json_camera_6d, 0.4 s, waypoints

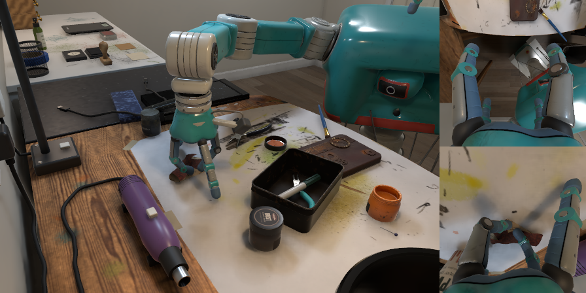R -45 41 629, -1 86 52, -90 21 -37, 6, tips 0 -10 120, 91 0 113, 0 9 119, -91 0 113. L 414 -237 582, -1 86 52, -97 -14 22, 126, tips 0 73 123, 73 0 123, 0 -73 123, -73 0 123. Camera 369, 1 -86 -52
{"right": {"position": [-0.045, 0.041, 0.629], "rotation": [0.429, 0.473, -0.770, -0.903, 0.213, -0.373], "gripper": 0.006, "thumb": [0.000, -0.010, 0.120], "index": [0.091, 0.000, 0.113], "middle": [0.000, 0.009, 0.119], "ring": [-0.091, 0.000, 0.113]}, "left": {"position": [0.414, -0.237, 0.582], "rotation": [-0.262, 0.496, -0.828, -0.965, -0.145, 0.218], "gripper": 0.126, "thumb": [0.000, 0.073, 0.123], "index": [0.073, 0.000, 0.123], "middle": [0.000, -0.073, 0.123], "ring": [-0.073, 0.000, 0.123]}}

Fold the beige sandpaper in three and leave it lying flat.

{"right": {"position": [-0.045, 0.046, 0.632], "rotation": [0.427, 0.476, -0.769, -0.904, 0.211, -0.372], "gripper": 0.001, "thumb": [0.000, -0.009, 0.120], "index": [0.081, 0.000, 0.119], "middle": [0.000, 0.006, 0.118], "ring": [-0.083, 0.000, 0.118]}, "left": {"position": [0.414, -0.236, 0.582], "rotation": [-0.262, 0.496, -0.828, -0.965, -0.144, 0.219], "gripper": 0.126, "thumb": [0.000, 0.073, 0.123], "index": [0.073, 0.000, 0.123], "middle": [0.000, -0.073, 0.123], "ring": [-0.073, 0.000, 0.123]}}
